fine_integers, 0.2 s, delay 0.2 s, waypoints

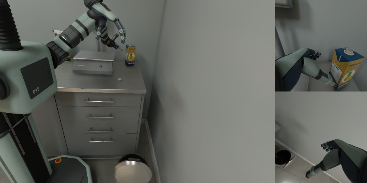R 399 78 1288, 0 0 -100, 100 0 0, 81, tips 13 -10 103, 18 89 104, 3 90 105, -11 90 102. L 300 784 1077, 69 41 -60, 49 -87 -3, 81, tips 13 10 103, 18 -89 104, 3 -89 105, -11 -90 102. Camera 545 -480 1395, -3 86 -50, 99 9 9
39935,7826,128771,22207,22212,-50,8060,1251,-1033,10330,1776,8897,10428,329,8961,10529,-1056,8988,10219,30024,78376,107652,-25201,-6340,-12557,8060,1260,1029,10332,1775,-8901,10426,336,-8950,10526,-1056,-9013,10209

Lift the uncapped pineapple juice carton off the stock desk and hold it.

39923,7754,128794,22211,22210,-28,8060,1251,-1032,10330,1776,8897,10428,329,8961,10529,-1056,8988,10219,30680,79173,106531,-24741,-7193,-12732,8060,1260,1027,10332,1775,-8897,10428,336,-8947,10526,-1056,-9014,10208
